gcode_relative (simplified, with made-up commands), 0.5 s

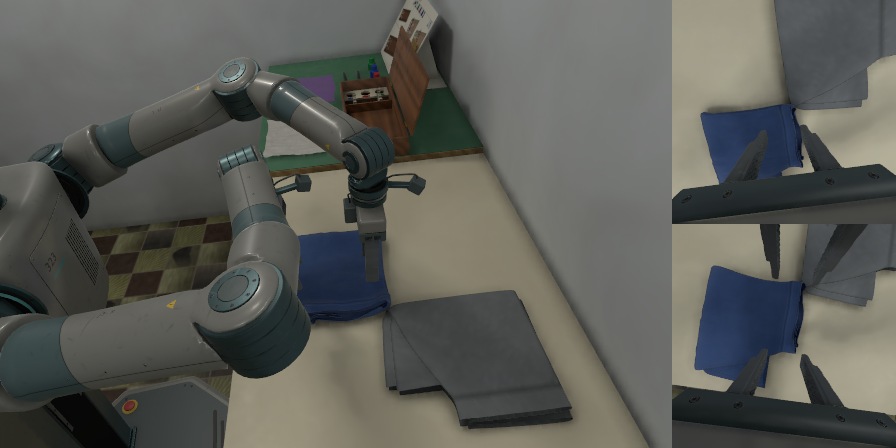R 518 -18 132, 18 0 -98, -13 -99 -2, 60. L 669 -39 134, -3 2 -100, -14 -99 -2, 60. Base. Camera 539 -703 810, 8 76 -64, 98 -19 -10

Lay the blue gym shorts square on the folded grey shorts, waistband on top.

T1 G91 G1 X1.5 Y10.4 Z5.6 A-1.0 B0.0 C0.0 S60.4
T2 G91 G1 X3.5 Y10.3 Z4.9 A-1.3 B-0.1 C0.5 S60.5
